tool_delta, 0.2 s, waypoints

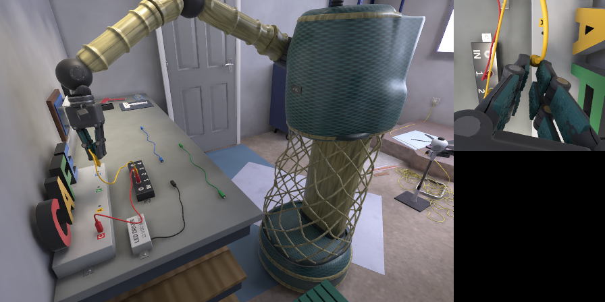R -414 317 621, 7 98 -16, -98 4 -20, 12. Base. Camera 516, -1 46 89, 100 2 0

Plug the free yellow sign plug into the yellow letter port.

R529513530498515497488 B500500500
